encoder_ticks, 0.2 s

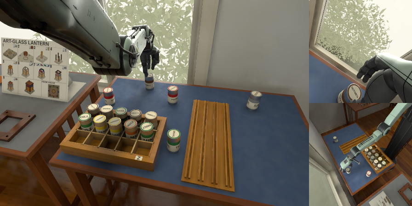R joints -17 40 46 -6 -50 10, 800 222 119, 0 0 -100, 99 16 0, 57, tips 19 18 149, 31 94 150, 8 95 149, -14 49 79. Torso joints 779. Base. Camera -22 -220 622, 71 35 -61, 43 -90 -3
1856,2504,2574,1978,1485,2166,57,19,18,149,31,94,150,8,95,149,-14,49,79,779,0,0,2048

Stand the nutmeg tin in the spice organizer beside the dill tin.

1857,2513,2524,1975,1524,2171,52,19,22,149,31,91,150,8,92,149,-14,49,80,779,0,0,2048
